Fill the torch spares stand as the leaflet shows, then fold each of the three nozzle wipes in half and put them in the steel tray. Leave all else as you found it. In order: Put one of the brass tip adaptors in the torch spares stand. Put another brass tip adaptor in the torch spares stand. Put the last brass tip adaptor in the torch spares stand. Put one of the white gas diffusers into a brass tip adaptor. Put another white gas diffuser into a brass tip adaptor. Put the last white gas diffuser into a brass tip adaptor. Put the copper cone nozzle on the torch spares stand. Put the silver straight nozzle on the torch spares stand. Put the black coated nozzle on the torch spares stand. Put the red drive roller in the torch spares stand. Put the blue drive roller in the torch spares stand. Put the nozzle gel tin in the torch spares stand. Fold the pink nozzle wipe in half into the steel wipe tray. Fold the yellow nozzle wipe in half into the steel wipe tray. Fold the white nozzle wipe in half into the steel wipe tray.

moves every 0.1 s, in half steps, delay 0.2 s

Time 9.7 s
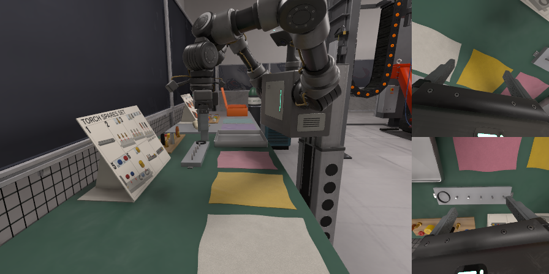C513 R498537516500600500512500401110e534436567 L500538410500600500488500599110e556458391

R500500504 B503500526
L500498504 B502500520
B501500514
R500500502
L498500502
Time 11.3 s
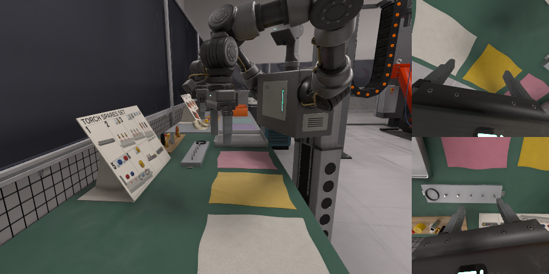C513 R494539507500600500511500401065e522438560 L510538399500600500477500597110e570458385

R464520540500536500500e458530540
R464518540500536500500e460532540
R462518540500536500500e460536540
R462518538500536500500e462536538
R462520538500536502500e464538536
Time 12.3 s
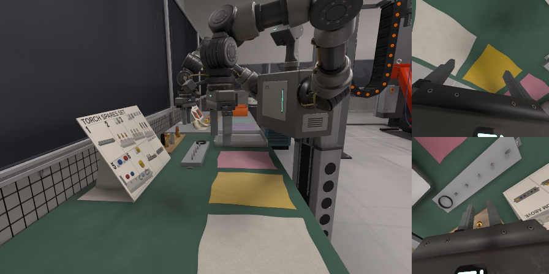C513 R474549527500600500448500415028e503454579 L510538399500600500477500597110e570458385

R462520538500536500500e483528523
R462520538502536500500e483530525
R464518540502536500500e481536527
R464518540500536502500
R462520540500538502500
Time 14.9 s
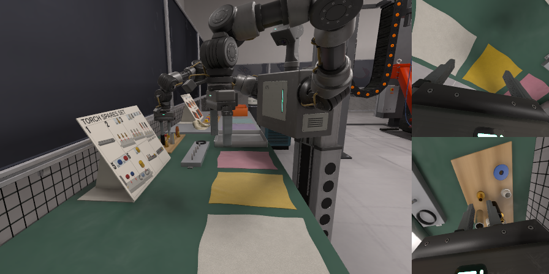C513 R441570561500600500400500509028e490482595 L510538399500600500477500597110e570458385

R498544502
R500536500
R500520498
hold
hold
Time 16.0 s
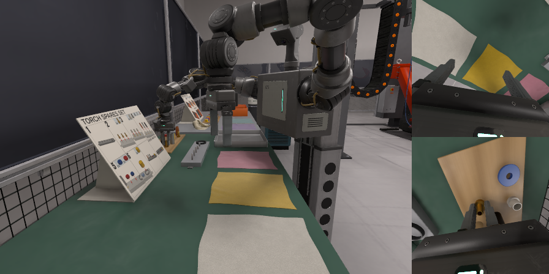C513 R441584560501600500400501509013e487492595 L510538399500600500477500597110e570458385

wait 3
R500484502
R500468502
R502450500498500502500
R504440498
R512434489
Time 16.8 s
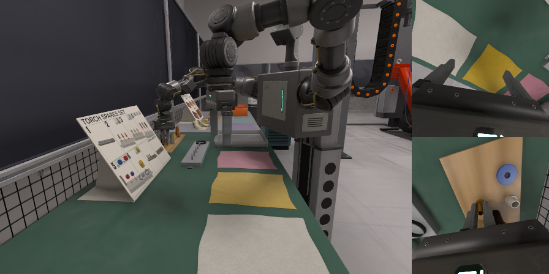C513 R441581560501600500400501509013e487490595 L510538399500600500477500597110e570458385

R521436477
R538452460
R554470447
R563482439
R567488435
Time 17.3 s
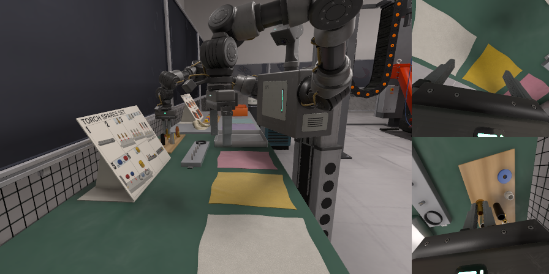C513 R445566556499600499400500509013e490480596 L510538399500600500477500597110e570458385

R569490433e503484476
R569490431e508470466
R567490433e508470462
R567490431
R559492427
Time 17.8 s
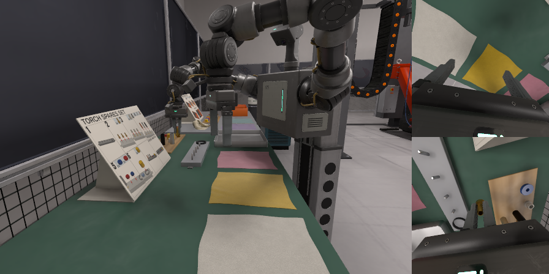C513 R463562539499600500400499509013e492475591 L510538399500600500477500597110e570458385

R548496424
R536500418
R528504411
R522506407
R520506407
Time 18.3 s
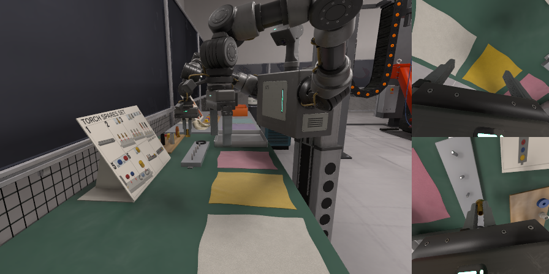C513 R477561519500600500400500509013e492473576 L510538399500600500477500597110e570458385

R518504417
R515504429
R510502447
R508502464
R505500480
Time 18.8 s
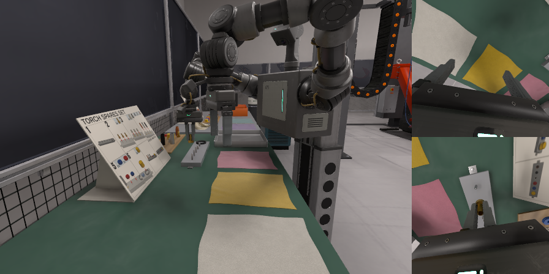C513 R482562497500600500400500509013e495475555 L510538398500600500477500597110e570458385

R502500494
hold
hold
R500512500
R500524500
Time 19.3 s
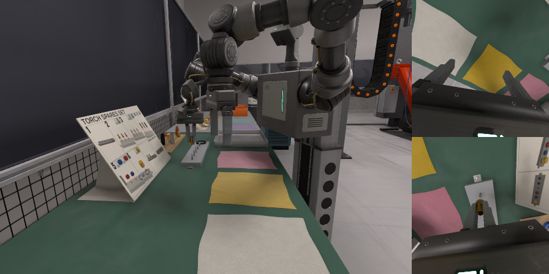C513 R483563491500600499400500509013e496476550 L510538399500600500477500597110e570458385

R500532500
R498532500
R500530500
R500526500502500500500
R500516500
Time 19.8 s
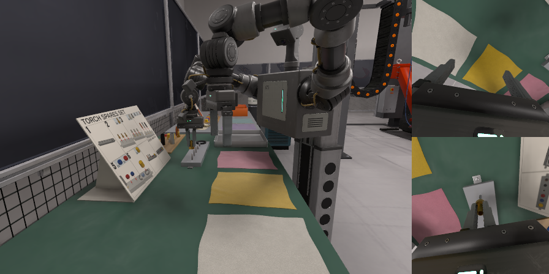C513 R483569491500600500400500509013e494480550 L510538399500600500477500597110e570458385

hold
hold
R500498502
hold
hold
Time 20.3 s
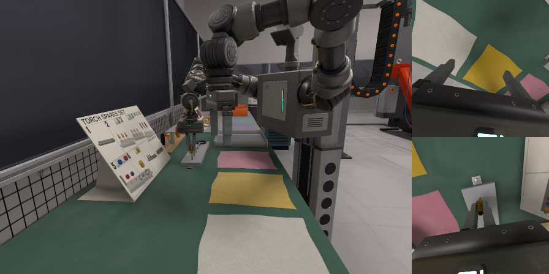C513 R483573491500600501400500509013e494482548 L510538398500600500477500597110e570458385

R500502500
R502506500498502500500
R502510500
R500512500
R500512500
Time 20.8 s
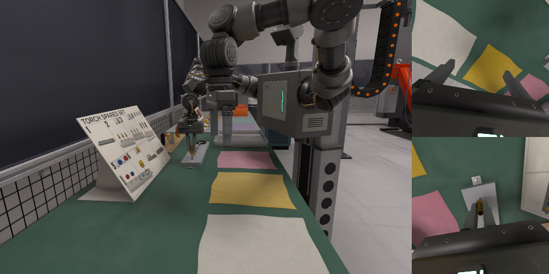C513 R483573491500600500400500510013e494483549 L510538398500600500477500597110e570458385

R500512500
R500510500
R500510500
R500512500
R502512502
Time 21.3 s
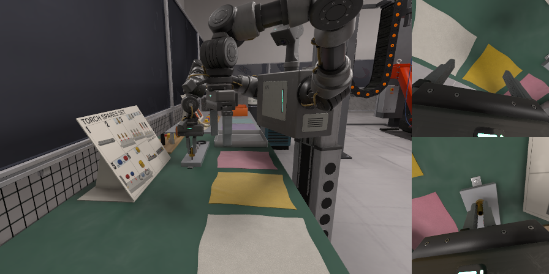C513 R483576491500600500400500510013e493485549 L510538399500600500477500597110e570458385

R500512500
R500510500
R500510500
hold
R500504500
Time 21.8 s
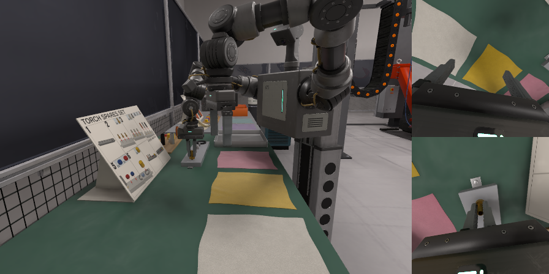C513 R483580491500600500400500510013e493487548 L510538399500600500477500597110e570458385

R500504500
hold
R500502502
R500502502
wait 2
R500502500500500500515
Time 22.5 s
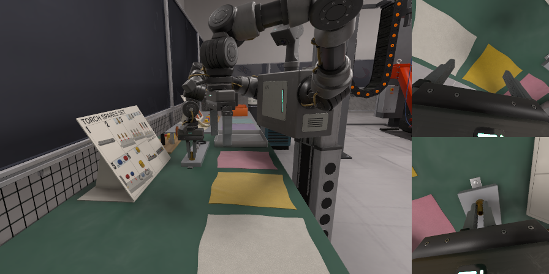C513 R483581491500600499400500510013e492488548 L511538399500600500477500597110e570458385

hold
hold
hold
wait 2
R502490502e504486498
R502476502
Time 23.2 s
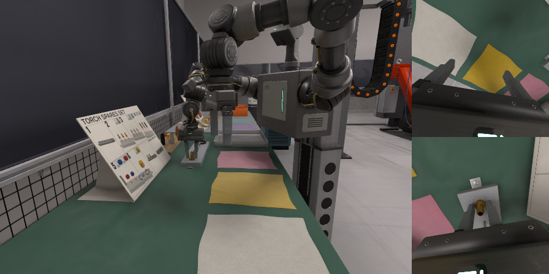C513 R483581491500600499400500510028e492488548 L510538399500600500477500597110e570458385

R500456500
R500444500
R500440500
R500442502
R496450508
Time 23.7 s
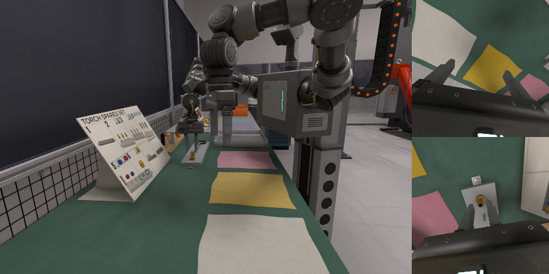C513 R483572491499600499400499510028e494482549 L510538399500600500477500597110e570458385

R497462518
R495474528
R494482538
R490492551
R487498563502498498500
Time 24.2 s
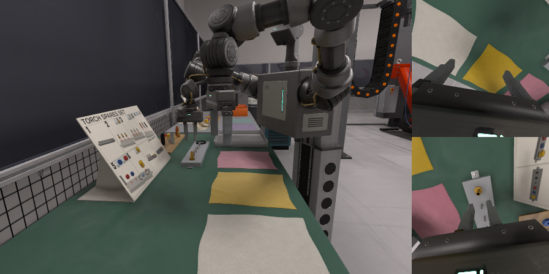C513 R482561496499600499400500510028e495474553 L510538398500600500477500597110e570458385

R484500579
R482500591
R481500595
R476500593
R466498586
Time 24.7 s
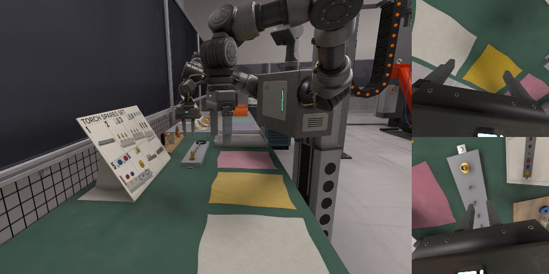C513 R478561515500600500400500509028e492473570 L510538398500600500477500597110e570458385

R456498582e505496564
R446500579e507496554
R440500581
R438500583
R438500581
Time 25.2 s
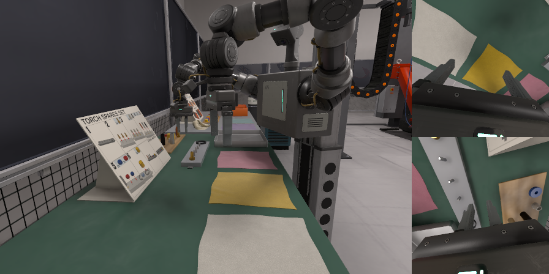C513 R467561537501600500400501509028e492472589 L510538399500600500477500597110e570458385

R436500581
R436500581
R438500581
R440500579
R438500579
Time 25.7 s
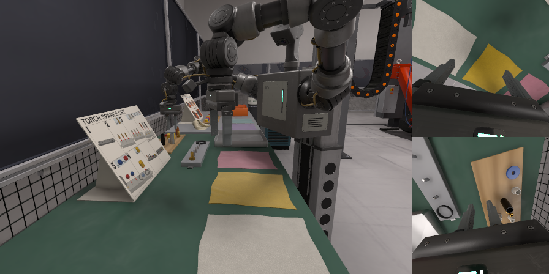C513 R450560559501600500400501509028e493474599 L510538399500600500477500597110e570458385

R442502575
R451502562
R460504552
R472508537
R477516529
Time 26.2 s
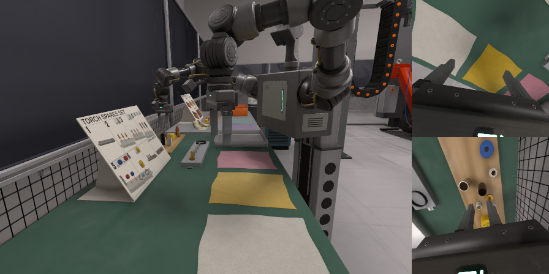C513 R435561577501600500400501509028e492478600 L510538399500600500477500597110e570458385

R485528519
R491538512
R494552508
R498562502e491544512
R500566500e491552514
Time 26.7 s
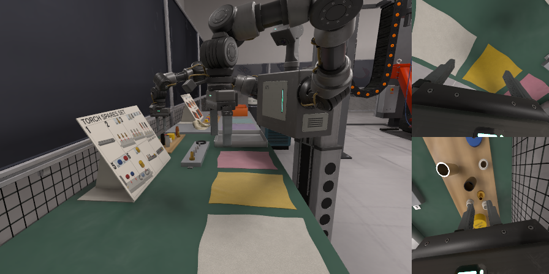C513 R431568583501600500400501509028e490483599 L510538399500600500477500597110e570458385

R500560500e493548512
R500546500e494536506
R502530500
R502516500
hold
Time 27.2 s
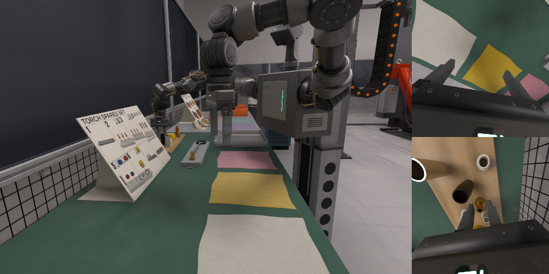C513 R430583583501600500400501509028e487494601 L510538399500600500477500597110e570458385

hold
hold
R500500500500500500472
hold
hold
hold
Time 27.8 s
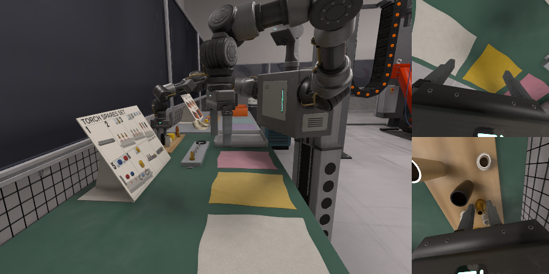C513 R431584583501600500400501509024e487496601 L510538399500600500477500597110e570458385

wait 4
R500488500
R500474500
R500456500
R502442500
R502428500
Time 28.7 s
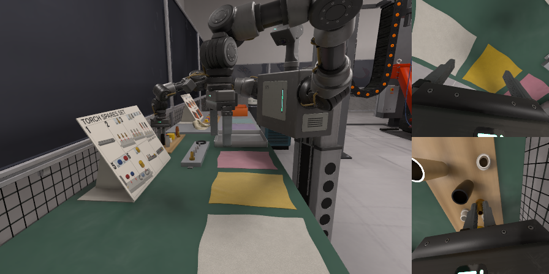C513 R431582583501600500400501509013e488494601 L510538399500600500477500597110e570458385

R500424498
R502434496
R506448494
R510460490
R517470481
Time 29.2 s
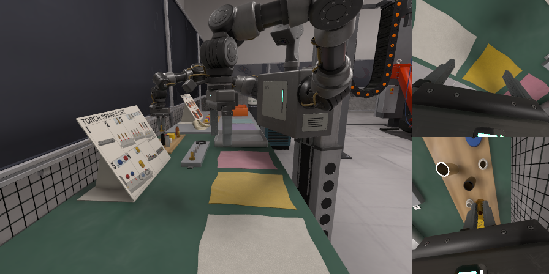C513 R431566583500600500400500509013e490484600 L510538399500600500477500597110e570458385

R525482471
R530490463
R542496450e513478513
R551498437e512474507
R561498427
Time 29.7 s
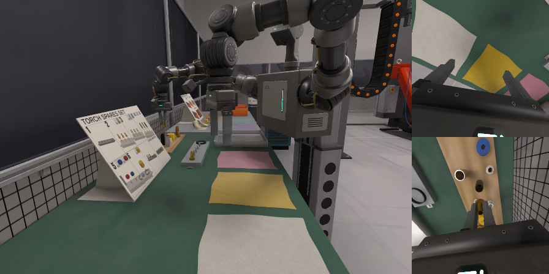C513 R436558577501600500400500509013e492479601 L510538399500600500477500597110e570458385

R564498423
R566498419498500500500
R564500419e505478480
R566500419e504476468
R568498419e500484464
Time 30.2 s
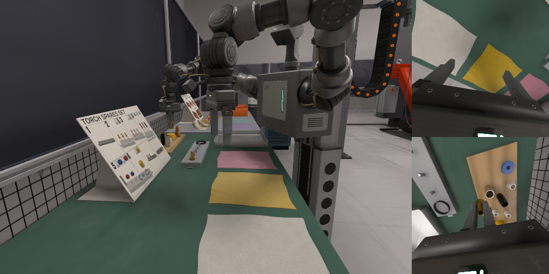C513 R451557558500600500400500509013e494474601 L510538399500600500477500597110e570458385

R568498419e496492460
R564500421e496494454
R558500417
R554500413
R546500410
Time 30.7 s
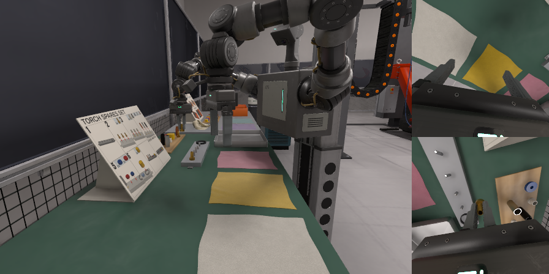C513 R469557537500600500400500509013e494470591 L510538399500600500477500597110e570458385

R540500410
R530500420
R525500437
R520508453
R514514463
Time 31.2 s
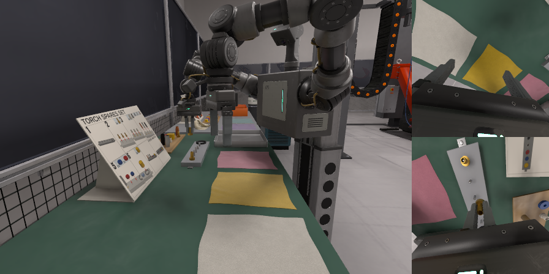C513 R480558514500600500400500509013e493470573 L510538398500600500477500597110e570458385

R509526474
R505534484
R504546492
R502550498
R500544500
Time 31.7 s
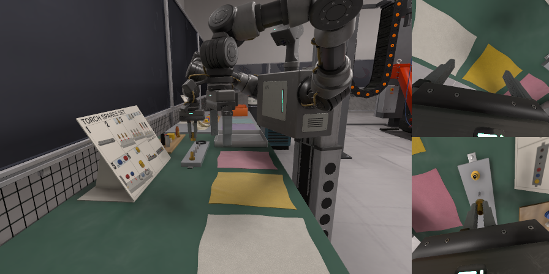C513 R484563505500600500400500509013e493474564 L510538399500600500477500597110e570458385

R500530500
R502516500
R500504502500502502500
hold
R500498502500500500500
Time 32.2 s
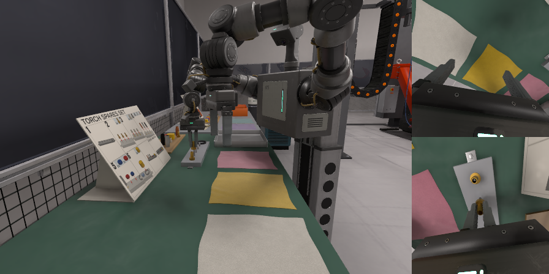C513 R484572505500600500400500509013e491481562 L510538399500600500477500597110e570458385

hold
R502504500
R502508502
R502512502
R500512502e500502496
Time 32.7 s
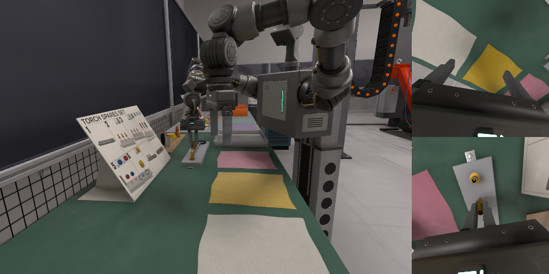C513 R484573505500600500400500509013e490481562 L510538399500600500477500597110e570458385

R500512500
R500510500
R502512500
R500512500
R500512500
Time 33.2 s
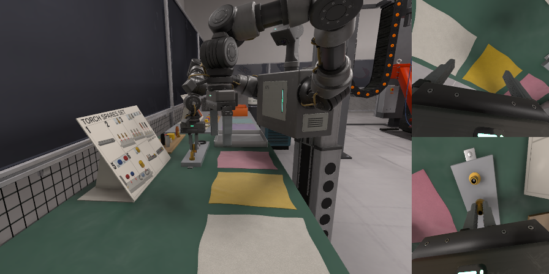C513 R484576505500600500400500509013e490482562 L510538399500600500477500597110e570458385

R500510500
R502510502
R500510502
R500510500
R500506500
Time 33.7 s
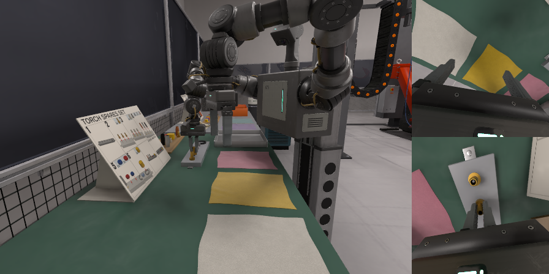C513 R485579505500600500400500509013e489484562 L510538399500600500477500597110e570458385

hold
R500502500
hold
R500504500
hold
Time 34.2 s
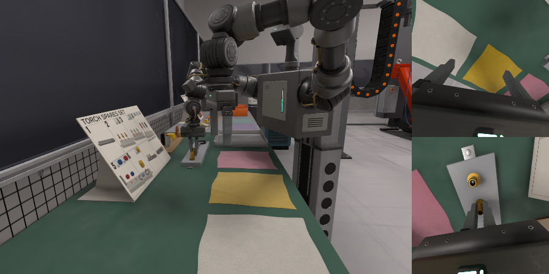C513 R484581505500600500400500509013e489486561 L510538399500600500477500597110e570458385

hold
R500500500
hold
hold
hold
R500500500500500500515
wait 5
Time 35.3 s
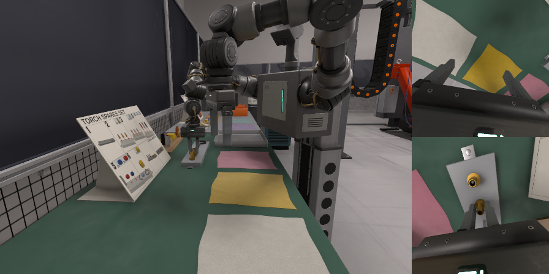C513 R484581505500600500400500509027e489486561 L510538399500600500477500597110e570458385

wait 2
R500490500
R502476500
R502458500
R500446502
R500440502
R500442504500498498500
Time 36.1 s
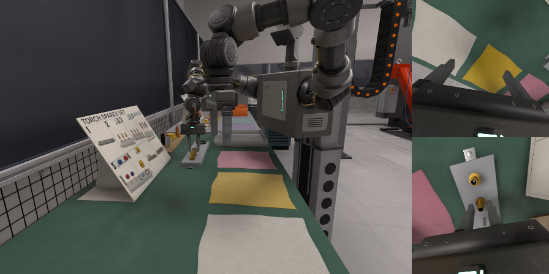C513 R485576505500600500400500509028e490483562 L510538399500600500477500597110e570458385

R496452510
R493462518
R493476528
R490484539
R486492553
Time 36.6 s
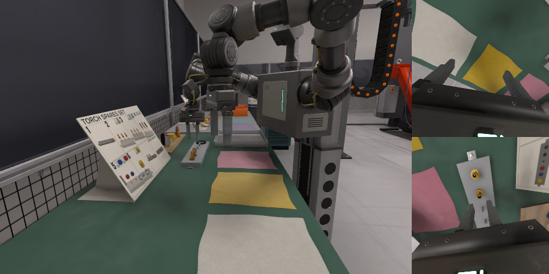C513 R484563507500600500400500508028e492474566 L510538399500600500477500597110e570458385

R483498565
R478500581
R474500591
R473500599e508494586
R473500599
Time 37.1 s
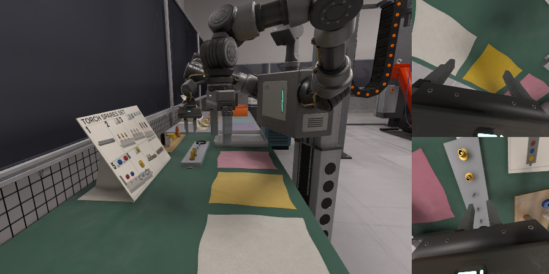C513 R480561522500600500400500508028e492473580 L510538399500600500477500597110e570458385

R473502599
R473504599
R471504600
R471504600
R471504602
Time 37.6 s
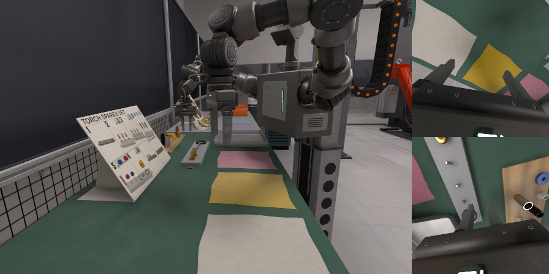C513 R472561548500600500400501508028e495473603 L510538399500600500477500597110e570458385

R471504600e525504561
R469504600
R471504598
R471504598
R471504600
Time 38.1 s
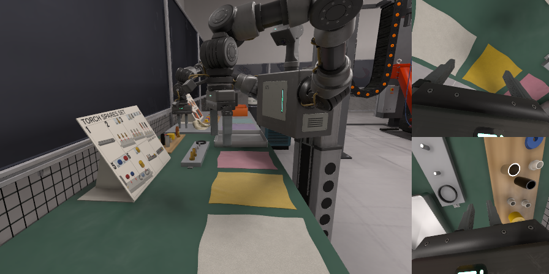C513 R464562574501600500400501508028e501475621 L510538399500600500477500597110e570458385

R471506600
R471506600
R471504596
R472502591e513502517
R476502581
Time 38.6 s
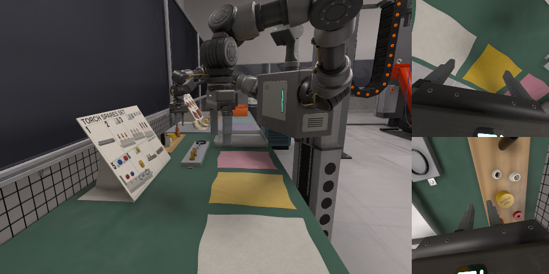C513 R456564600501600499400501508028e506479632 L510538399500600500477500597110e570458385

R481502565
R486502547
R490502533
R495500516
hold
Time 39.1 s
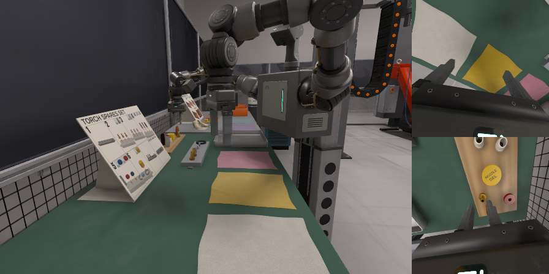C513 R450564620501600500400501508028e508481635 L510538399500600500477500597110e570458385

hold
hold
R500512500
R500526500
R500544500500502502500
R500556500
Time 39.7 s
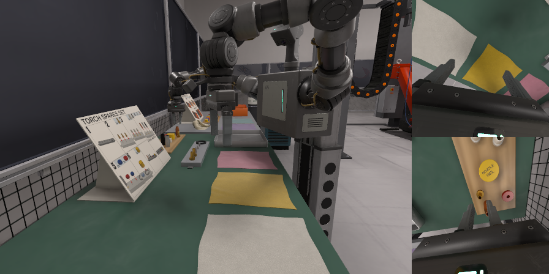C513 R450565622501600500400501508028e508481636 L510538399500600500477500597110e570458385

R502562500e495544512
R502560500
R502548500
R500532500500500502500
R500516500
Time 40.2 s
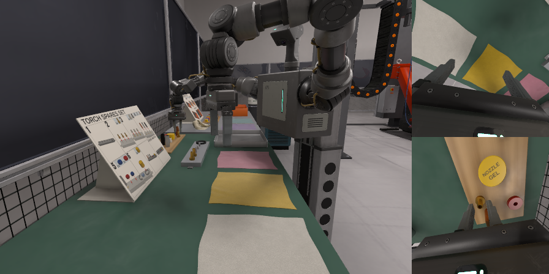C513 R450579622500600500400500509028e506490638 L510538399500600500477500597110e571458385

Re500510504
hold
hold
R500500500500500500472
hold
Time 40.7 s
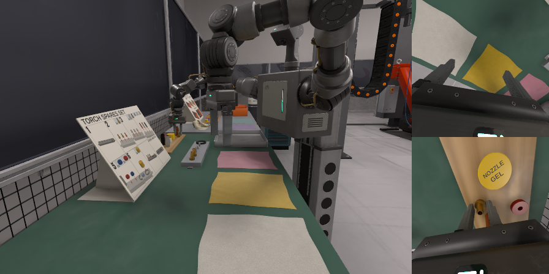C513 R450584622499600500400499509028e506493638 L510538399500600500477500597110e570458385

hold
hold
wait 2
R500488500
R500474500
R500456500
